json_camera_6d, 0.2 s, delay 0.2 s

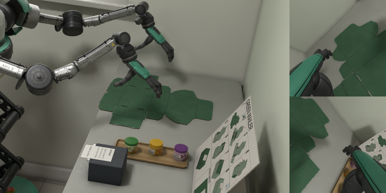R -33 -13 1837, -24 92 31, 97 22 10, 96, tips 15 -36 106, 21 130 107, 4 131 108, -13 130 104, -30 123 85. L 34 -180 2181, -25 86 45, -94 -33 12, 96, tips 15 36 107, 21 -130 107, 4 -130 108, -13 -131 105, -30 -123 85. Base. Camera 975, 11 -89 -45
{"right": {"position": [-0.033, -0.013, 1.837], "rotation": [-0.023, -0.325, 0.946, 0.969, 0.223, 0.101], "gripper": 0.096, "thumb": [0.015, -0.036, 0.106], "index": [0.021, 0.130, 0.107], "middle": [0.004, 0.131, 0.108], "ring": [-0.013, 0.130, 0.104], "little": [-0.030, 0.123, 0.085]}, "left": {"position": [0.034, -0.180, 2.181], "rotation": [-0.255, 0.394, -0.883, -0.935, -0.333, 0.121], "gripper": 0.096, "thumb": [0.015, 0.036, 0.107], "index": [0.021, -0.130, 0.107], "middle": [0.004, -0.130, 0.108], "ring": [-0.013, -0.131, 0.105], "little": [-0.030, -0.123, 0.085]}, "base": [0.000, 0.000, 0.000]}

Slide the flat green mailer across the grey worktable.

{"right": {"position": [-0.033, -0.013, 1.835], "rotation": [-0.023, -0.326, 0.945, 0.970, 0.223, 0.101], "gripper": 0.096, "thumb": [0.015, -0.036, 0.106], "index": [0.021, 0.130, 0.107], "middle": [0.004, 0.131, 0.108], "ring": [-0.013, 0.130, 0.105], "little": [-0.031, 0.125, 0.084]}, "left": {"position": [0.033, -0.180, 2.178], "rotation": [-0.255, 0.396, -0.882, -0.935, -0.333, 0.121], "gripper": 0.096, "thumb": [0.016, 0.036, 0.107], "index": [0.021, -0.130, 0.107], "middle": [0.004, -0.129, 0.109], "ring": [-0.013, -0.130, 0.104], "little": [-0.031, -0.125, 0.084]}, "base": [0.000, 0.059, 0.000]}
